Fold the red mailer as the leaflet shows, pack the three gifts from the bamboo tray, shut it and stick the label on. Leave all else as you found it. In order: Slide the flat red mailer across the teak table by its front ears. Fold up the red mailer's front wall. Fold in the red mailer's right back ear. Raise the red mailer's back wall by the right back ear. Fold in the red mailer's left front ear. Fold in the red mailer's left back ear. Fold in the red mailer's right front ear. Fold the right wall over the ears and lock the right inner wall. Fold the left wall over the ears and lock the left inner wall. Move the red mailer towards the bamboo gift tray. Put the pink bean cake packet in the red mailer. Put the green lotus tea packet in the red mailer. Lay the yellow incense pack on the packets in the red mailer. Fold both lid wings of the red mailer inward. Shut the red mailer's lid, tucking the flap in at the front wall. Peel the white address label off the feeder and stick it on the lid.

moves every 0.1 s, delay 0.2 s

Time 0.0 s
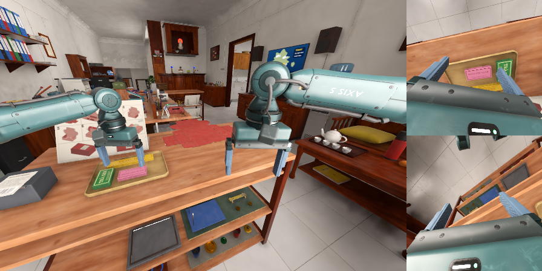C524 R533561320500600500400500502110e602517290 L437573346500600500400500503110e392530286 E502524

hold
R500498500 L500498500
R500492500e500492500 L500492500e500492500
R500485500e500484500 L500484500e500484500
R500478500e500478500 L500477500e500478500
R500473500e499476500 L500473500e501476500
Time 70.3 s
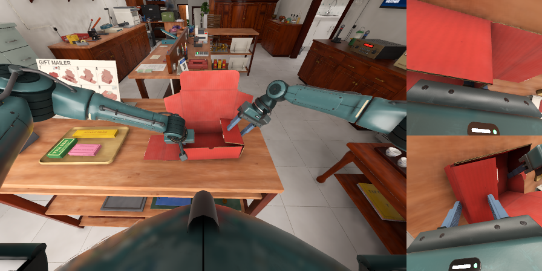C546 R534604354452588497412452495061e607542299 L481620354499587549400500497003e419534307 E500546

R496508501500500481500
R498509501501500481500
R499509501501500483500
R499507501500500489500
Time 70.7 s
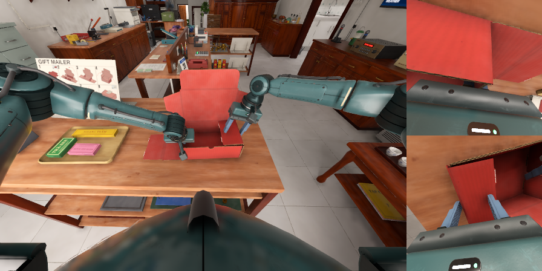C546 R533606354482598499402481494061e597537305 L481620354498587549400500496003e419534307 E500546

R500504501
hold
hold
R504508503506500495466 L499509500
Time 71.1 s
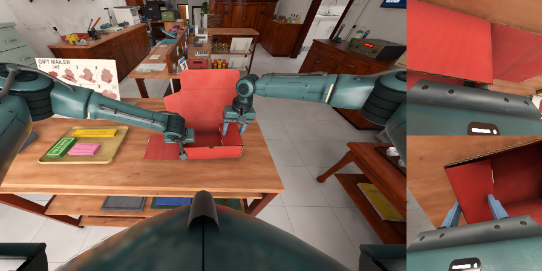C546 R533607354491600500401491494061e593536307 L481620354498587549400500497003e419534307 E500546

R507514506512500491500
R508515507517500493500 L499508500
R508514508518500498500
R506513507518500501500 L499507500
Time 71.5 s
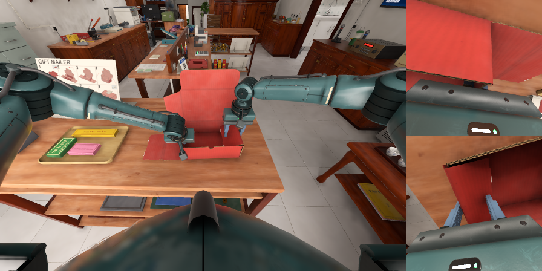C546 R535611356499599514400500494039e594534306 L481620354499587549400500497003e419534307 E500546

R504511507518500501500
R502509507517500500500 L499506500
R501507506515500500500e506503497
R501505504509500500500e504502498
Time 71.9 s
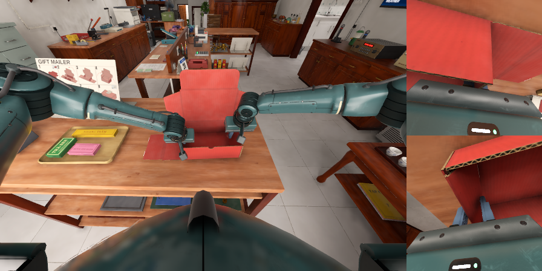C546 R537615358498593537400500493027e599536303 L481620354498587549400500496003e419534307 E500546

Re502500499
hold
R501501501500500500500
hold
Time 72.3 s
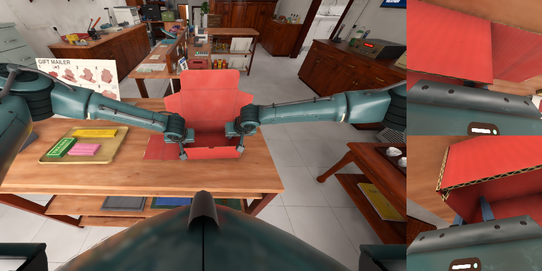C546 R536616359497588547400500493027e600537303 L481620354498587549400500496003e419534307 E500546

hold
R504500501500501499473
R506500501
R507499501
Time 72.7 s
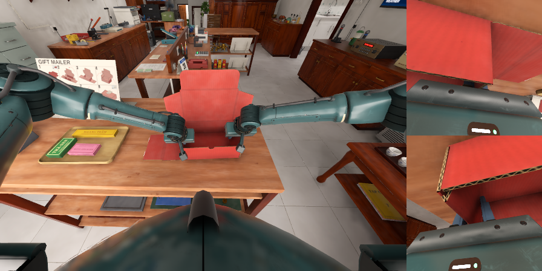C546 R537616359497588547400500493024e601537303 L481620354498587549400500496003e419534307 E500546

R505498501
R503498501
hold
hold
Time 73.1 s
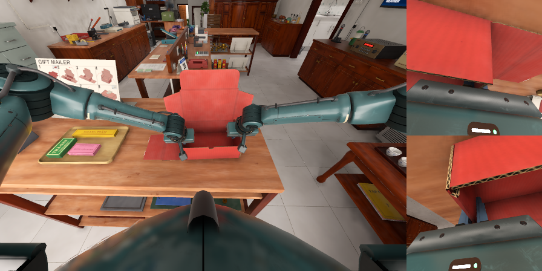C546 R538616359497588547400500494010e602536302 L481620354499587549400501497003e419534307 E500546

hold
hold
R501505502500500500508
R501512502
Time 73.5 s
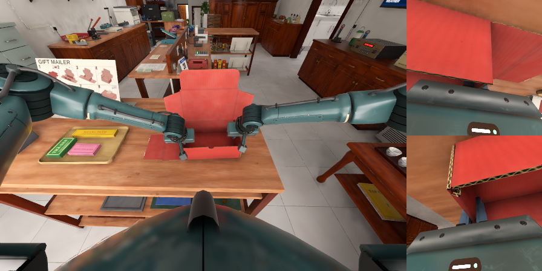C546 R538616359498588547400500494009e602536302 L481620354499587549400501497003e419534307 E500546

R502516501500500500500
R502519500499500500508
R502520500e497506502
R502520500
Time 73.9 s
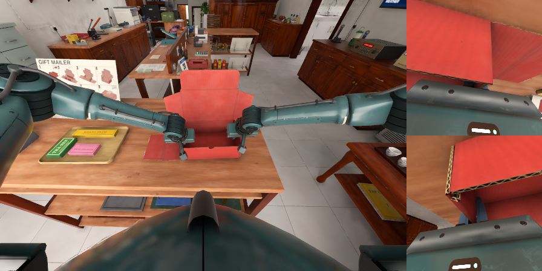C546 R538619359497588548400500494010e602539303 L481620354498587549400500496003e420534307 E500546

R502522501
R501524501500500500508
R501524501
hold
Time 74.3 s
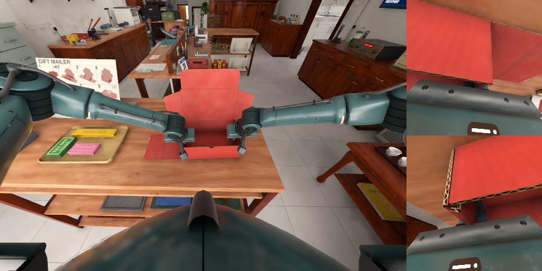C546 R538619359497589546400500494010e601538304 L481620355498587549400500496003e420534308 E500546

hold
hold
hold
R501518502502500500490 L499506500501501500540
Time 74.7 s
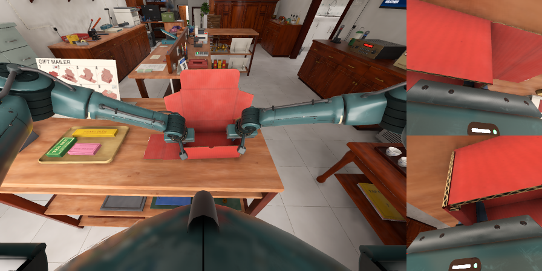C546 R538620359497589545400500494010e600538304 L481620355498587549400500496003e420534308 E500546

R501513502 L499503499500501500540
R500509502501500500500 L499491496497500500540
R500506502 L500476494495500500540
R500505502 L501463494494500499538e494475494
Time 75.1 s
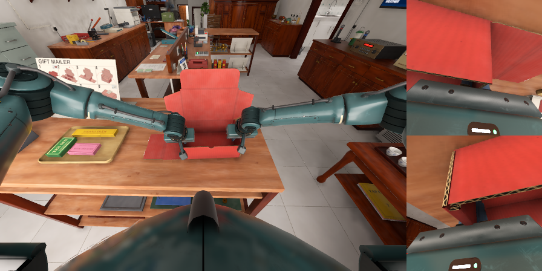C546 R539619358497590544400500494010e601537303 L481619353498588547400500496022e419533307 E500546

R499505502501500500500 L499462493492500499500
L492464494490499500500
L484469494487500500500
L469477498486500499500
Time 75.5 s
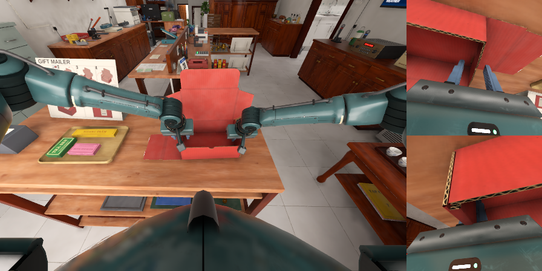C546 R538620358497590544400500494009e600538303 L480604350498593537400500496058e415524304 E500546

L456489501486500499500
L449500503487500500500e472504484
L450508502488500500500e476508486
L452516500490500500500e479509487
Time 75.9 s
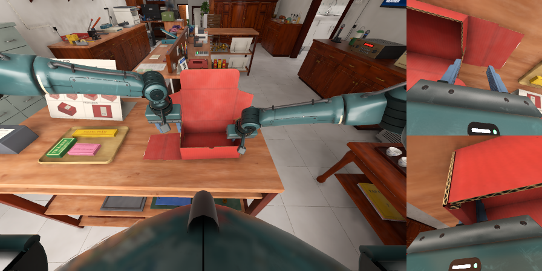C546 R538620358497590544400500494009e600538303 L466597350499598521400500496060e404524297 E500546

L453523499492500501500
L454526499494500501500
L455527499495500501500
L457528499495500501500
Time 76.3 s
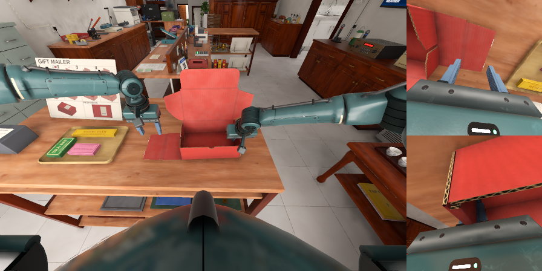C546 R538620358497590543400500494009e600538303 L444605349499600506400499496060e396528292 E500546

L461528499495499501500
L475528499
R500505501 L489527500499500500500e500509501
L498523500
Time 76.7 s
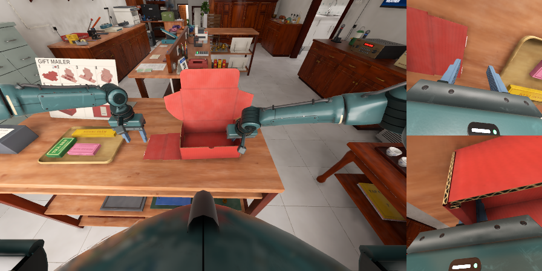C546 R538620358497590543400500494009e600538303 L429615349499600500400499495060e391535289 E500546

L500516501
L500509501
L500504501
hold
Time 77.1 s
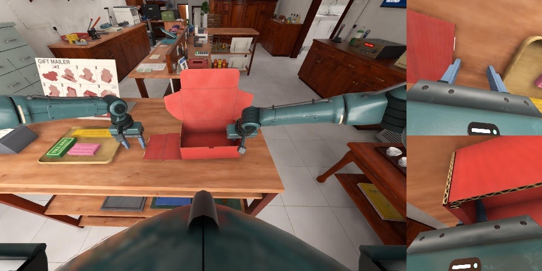C546 R538620358497590543400500494009e600538303 L428623349499600500400499496060e392537290 E500546

hold
L503503501
L506503502
L509502502
L510501502
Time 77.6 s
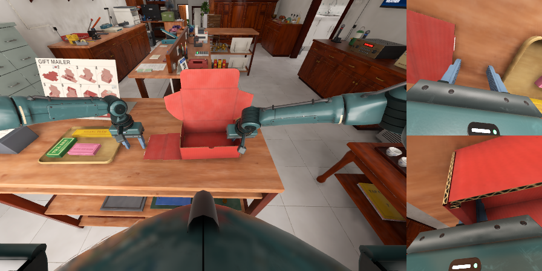C546 R539620359497590543400500494009e600538303 L428623349499600500400499496059e392537290 E500546

L508501502
hold
L505498502500500499500
L506494501500500497500
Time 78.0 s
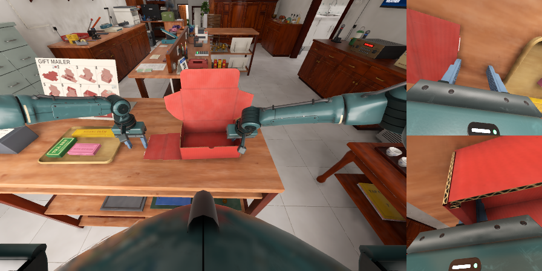C546 R539620358497590543400500494009e601538303 L430623349498600500400498496059e394537291 E500546

L507490501500500491500
L509488501501500485500
L511488501501500481500
L513489501501500480500
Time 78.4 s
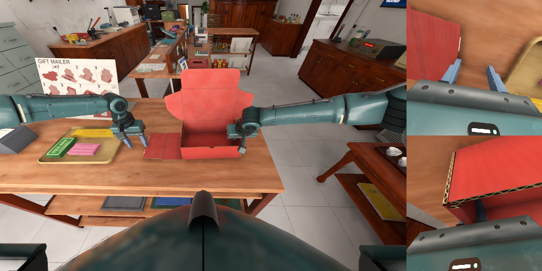C546 R539620358498590543400500494009e601538303 L431620349509600500400509495059e391538288 E500546

L517490501501501480500
L520493501501501481500
L527498501501500483500e498507499
L532503501500500486500
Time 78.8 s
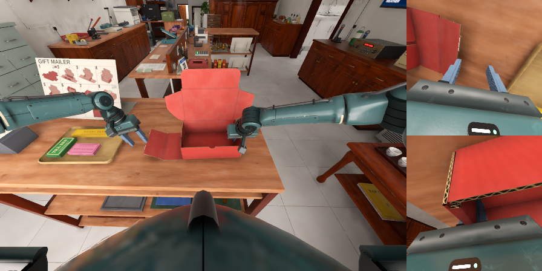C546 R539620359498590543400501494009e601538303 L436615350537593502407537496059e386541283 E500546

L532503501500500488500
L529499502501500487500
L527494502501500485500
L528489501501501483500
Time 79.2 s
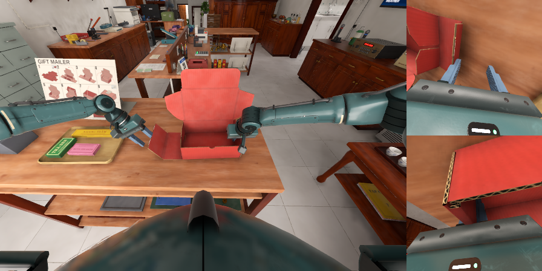C546 R539620358498590543400501494009e601538303 L447616350552586502414552496059e387545284 E500546

L525487501501500483500
L524487501500500485500
L525488502500500488500
L526490502500500492500
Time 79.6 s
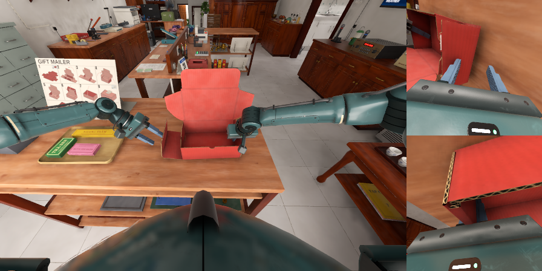C546 R539620358498590543400500494009e601538303 L459610350571570503430572497060e387549283 E500546

L525493502500500496500e506498507
L525494502
L525494502500500501500
L526494502500500503500
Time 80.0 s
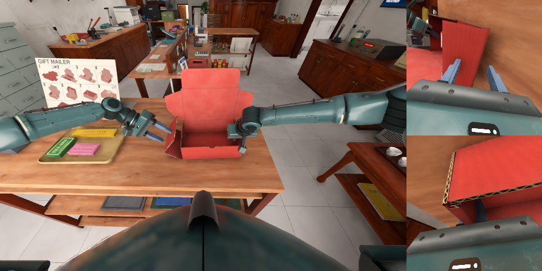C546 R539620358498590543400500494009e601537303 L468606351575566503434575497060e389549286 E500546

L527493501500500506500
L526494501500500508500
L523496501499500512500
Re498504501 L520500501499500516500e525473521
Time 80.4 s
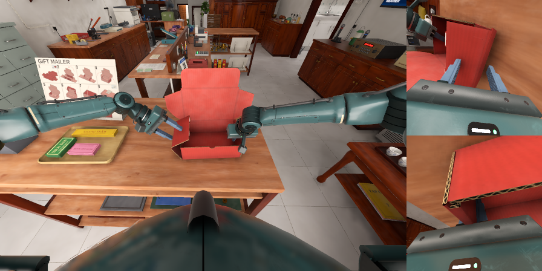C546 R539620358498590543400500494009e601537303 L480603351569572503428569497060e394546292 E500546

L515502502499500519500
L510504501499500520500
L506504501499500519500
L505505501499500519500
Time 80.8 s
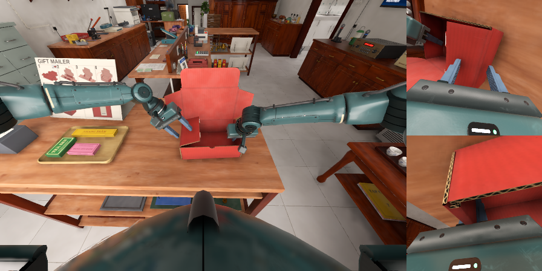C546 R539619358498590543400500494009e600537303 L485603351551586502414551496060e405535300 E500546

L503507501499500519500
L502508501499500519500
L501508501499500519500e535485511
L501508501499500518500
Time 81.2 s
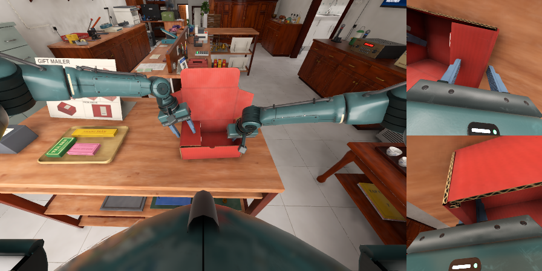C546 R539619358498590543400500494009e600537303 L487605352526597501404526495060e417528305 E500546

L501505500500500512500
L500503500
hold
hold
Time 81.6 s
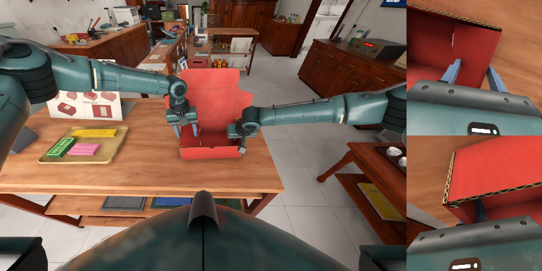C546 R539620358497590543400500493009e600537303 L487607352509600501401509495060e426525308 E500546

hold
L498508502505500505467
L495514504511500510500
L493515506516499509500e505492499
L493513507518499504500e496497498
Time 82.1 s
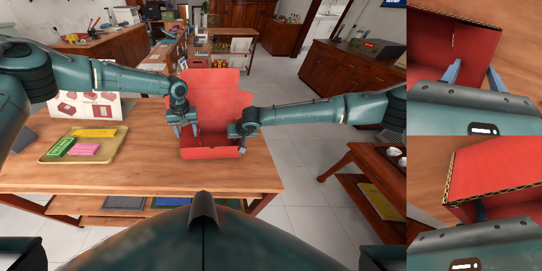C546 R539620358497590543400500493009e600537303 L486609352504600505400505496053e429523308 E500546

L494512507519500501500e490502498
L496511506518500500500e490506499
L498510506517500500500e492512501
L498508506515500501500e492514501
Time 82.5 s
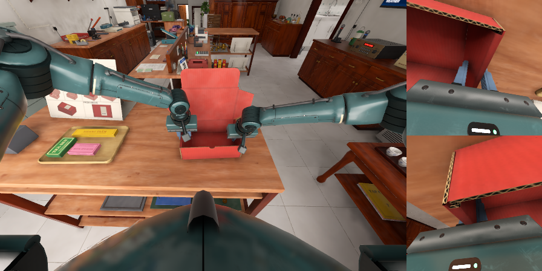C546 R539620358498590543400500494009e600537303 L484613354498595531400499495028e426523307 E500546

L499504504510500501500e496510501
hold
L499501501500500500497
L499501501500500500496
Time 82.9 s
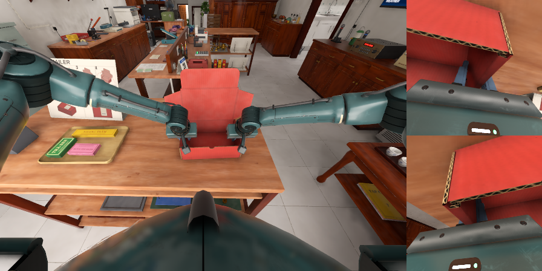C546 R539620358497590543400500494009e600537303 L483616355498588547400500496028e424527308 E500546

L499501501500500500490
hold
L500501501
L500501501500500502503
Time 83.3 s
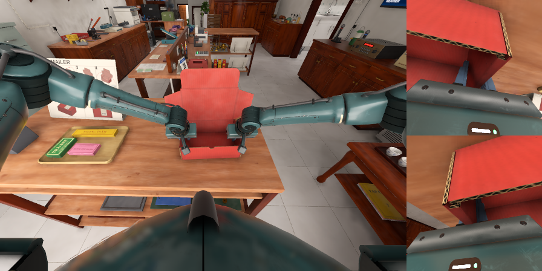C546 R539620358498590543400500494009e600538303 L483616356499588547400502495024e423527307 E500546

hold
hold
hold
L497500500500500501490
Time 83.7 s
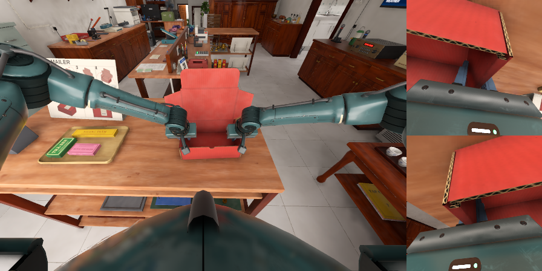C546 R539620358498590543400500494009e600537303 L483616356499588547400501496027e424527307 E500546

L495499500500500500490
L494499501500500500490
L494499501499500501490
R500505501 L496499501500500502490
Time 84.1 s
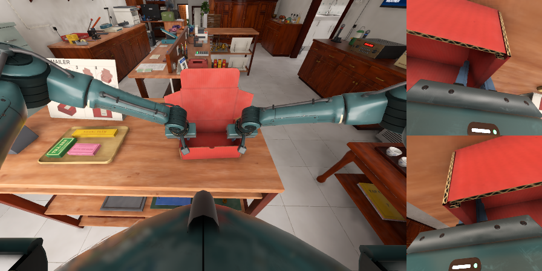C546 R538620358497590543400500494009e600538303 L482615356500588547400502496021e422527307 E500546

L498499501500500502491
L499500500500500501492
R501505501502500500500 L500501500500500501493
L501501500500500501495
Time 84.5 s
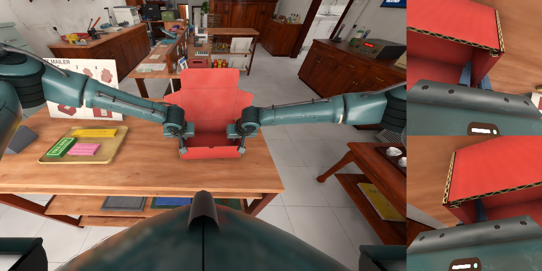C546 R538620358497590543400500494009e600538303 L481615356498588547400501495010e422526307 E500546

L502500500500500500495
L502501500500500500497
L502507500
L502513500e499512502
R500505501 L501518500e499520503
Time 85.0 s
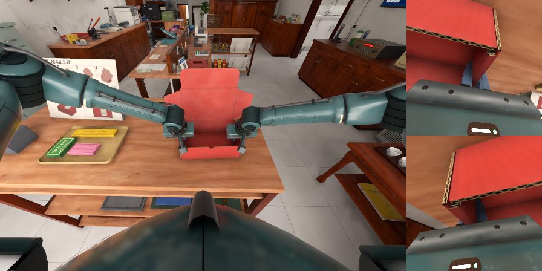C546 R538620358497590543400500494009e601538303 L481615356498588547400500495009e422527307 E500546

L501523500499500500508e499521503
L501524500
L501519500
L501520500
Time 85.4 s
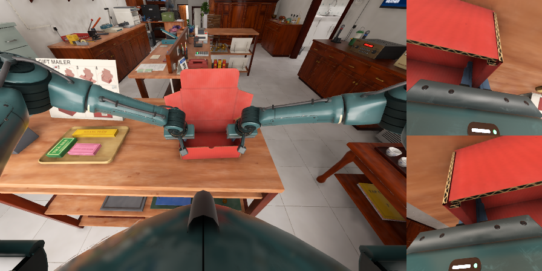C546 R538620358497590543400500494009e600538303 L481619356498588547400500496010e421532308 E500546

L501523500
hold
L500522501
hold
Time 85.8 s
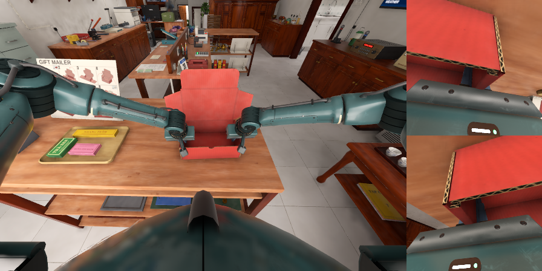C546 R539620359497590543400500494009e600538304 L481620356498589545400500495010e421533308 E500546

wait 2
R500504502 L500516501502500500490
R500503502501500500500 L500511501
R500502501 L501506501501500500500
R499500501500500500500 L500501500
